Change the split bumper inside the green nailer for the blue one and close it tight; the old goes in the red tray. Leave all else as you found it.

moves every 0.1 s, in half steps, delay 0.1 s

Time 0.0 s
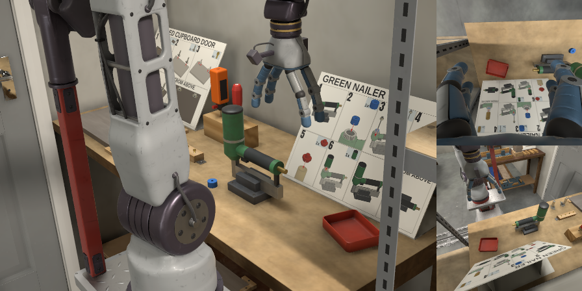C524 R527603523500600500441500581126t518426647i518574647m482574647r482426647e465516457

hold
R494502517t500504500i500496500m500496500r500504500
R485502542t500507500i500493500m500493500r500507500
R476504566500516500500t500510500i500490500m500490500r500510500
R471506580500542500500t500510500i500490500m500490500r500510500
R470508586500570500500t500509500i500490500m500490500r500510500
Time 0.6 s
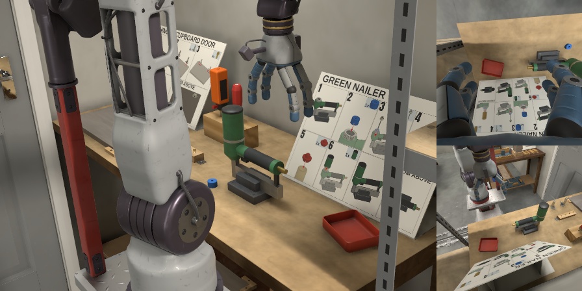C524 R524604533500600499448501585114t518435647i518565647m482565647r482435647e468516460

R471508580500594500500t500507500i500490500m500490500r500511500
R474508576503606501500t500505500i500489500m500489500r500511500
R474508574503608501500t500505500i500489500m500489500r500511500
R473508572503610501500t500506500i500489500m500489500r500511500
R474508574500610500500t500507500i500489500m500489500r500511500
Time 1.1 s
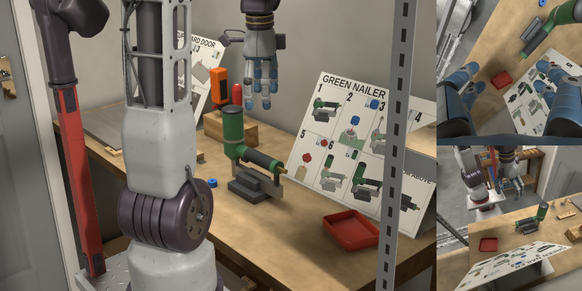C524 R516606554500600499533501594087t518446647i518549647m482549647r482451647e475516472

R474508574500608500500t500508500i500490500m500490500r500510500
R474512574502608499500t500509500i500496500m500496500r500504500
R473512572503610501500t500509500i500496500m500496500r500504500
R476512573503610501500t500509500
R475512571500610500500t500502500i500491499m500491499r500509499
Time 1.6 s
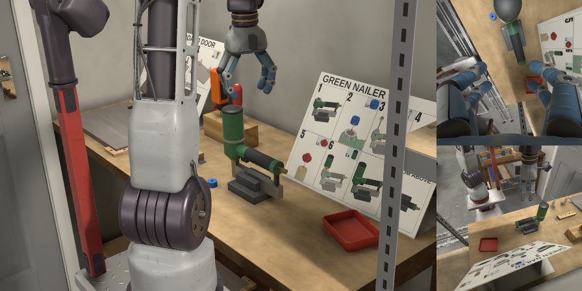C524 R510608573500600499597500522064t518459647i518539647m482539647r482461647e479519487

R473514572500608500500t500510498i500479496m500479496r500521496
R473518572502608499500t500501500i500499500m500499500r500501500
R475522571502610499500t500501500i500506501m500506501r500493501
R477528563503590501500
R483534550503556501500i500506500m500506500r500494500
